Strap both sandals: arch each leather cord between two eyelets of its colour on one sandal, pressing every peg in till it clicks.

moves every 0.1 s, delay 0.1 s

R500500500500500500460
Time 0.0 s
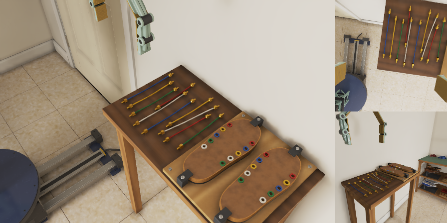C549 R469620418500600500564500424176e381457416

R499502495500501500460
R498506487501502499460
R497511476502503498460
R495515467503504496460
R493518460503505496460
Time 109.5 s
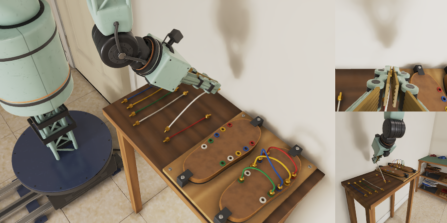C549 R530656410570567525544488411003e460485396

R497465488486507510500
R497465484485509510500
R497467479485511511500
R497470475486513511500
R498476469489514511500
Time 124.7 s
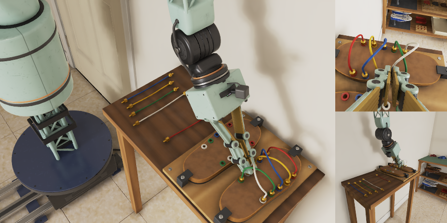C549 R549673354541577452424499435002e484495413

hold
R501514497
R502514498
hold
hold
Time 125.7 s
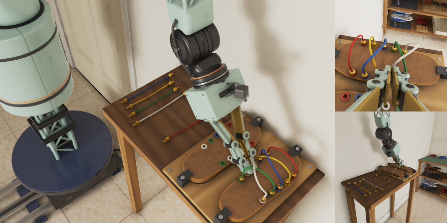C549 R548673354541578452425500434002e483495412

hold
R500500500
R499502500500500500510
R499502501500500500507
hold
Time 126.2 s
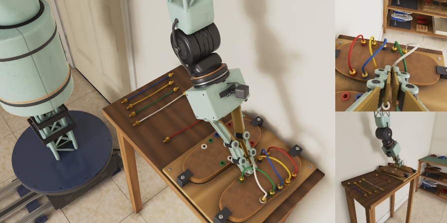C549 R549673354541578453425500434002e483495412

hold
R500499500
R496495505500499500500
R491490511499497499500
R485490519498492498500
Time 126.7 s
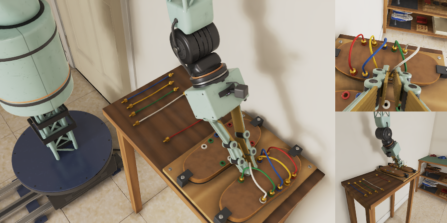C549 R548673355541578453425500434009e483494413

R482494525498487498500
R479497530498484498500
R478498533498482497500
R477500534498480496500
R477501534499480496500
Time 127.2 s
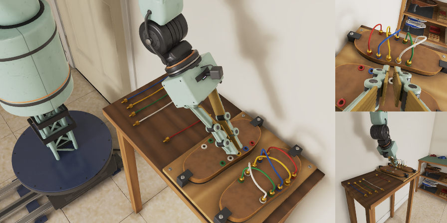C549 R539669368554574459441499419009e478490412

R478501534500480496500
R478501533500480495500
R478501532500479495500
R478501533500479495500
R478501533501479495500
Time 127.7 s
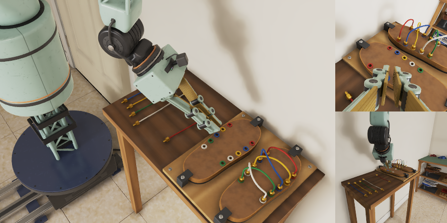C549 R527669385569569477471498404009e473493401

R479502533502479495500
R479502531502479495500
R478501532502479494500
R478502532502479494500
R479502532503479495500
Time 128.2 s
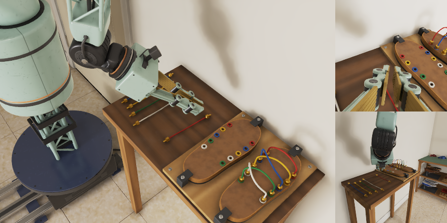C549 R517669402578563502504498400009e466500385

R479502532503478495500
R479502531503478495500
R480503531503479495500
R480504531504479496500
R481506530504480496500
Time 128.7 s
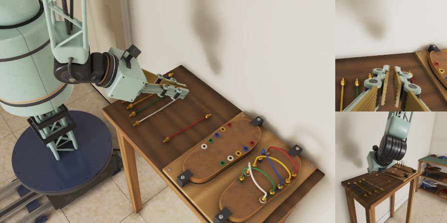C549 R506670419577556530537499407009e459507371

R483506527503481497500
R488509524503485497500
R493513518502488498500
R498516511
R501515506501497500500
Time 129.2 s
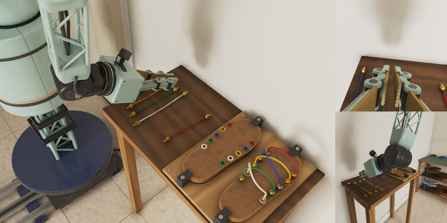C549 R499673431570551551559499420009e459517364

R501509502
hold
hold
R502509501
R503518503
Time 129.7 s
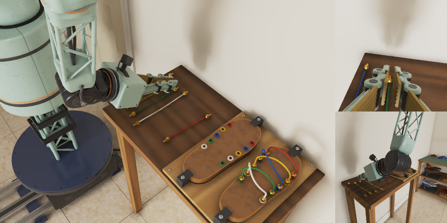C549 R499677433568550554563500422009e461521363

R503521503
R501515501
R500508500
hold
hold
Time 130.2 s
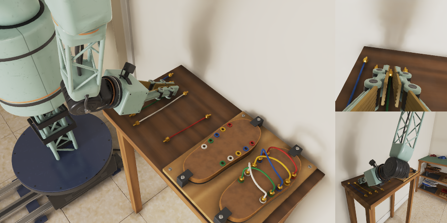C549 R500685434568549555563500422009e465530360

R500501500499500501495
R500501500499500501495
R500501500500500501495
hold
hold
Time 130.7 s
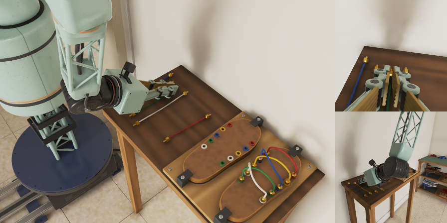C549 R500685434567550554563500422003e465530361

hold
hold
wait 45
R500492500499500500500
R501482499
R501471498498501503500
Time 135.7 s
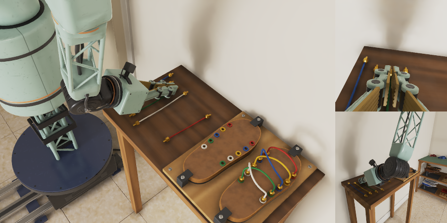C549 R501684434568550554563500422003e465529361

R501466496497501506500
R501466496496501509500
R502470496495502511500
R503472497495502512500
R503471496494503511500
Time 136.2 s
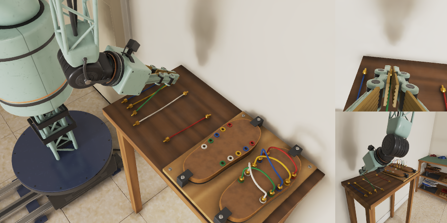C549 R501668432562560550561503421003e459501377

R503470494493504511500
R502469495493505510500
R503468494493507510500
R504468490492509509500
R504468487491511509500
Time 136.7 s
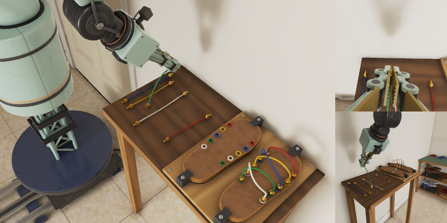C549 R502653429553576538553505416003e449471405

R505471483489513508500
R506475480488514508500
R507481479487515507500
R507486477487515507500
R508489475488515507500
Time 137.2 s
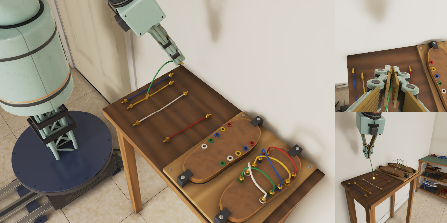C549 R505639421547587512533495406003e436452431

R508492472490516507500
R509495470492517508500
R510498469494518509500
R511500469495518509500
R512502469496518508500
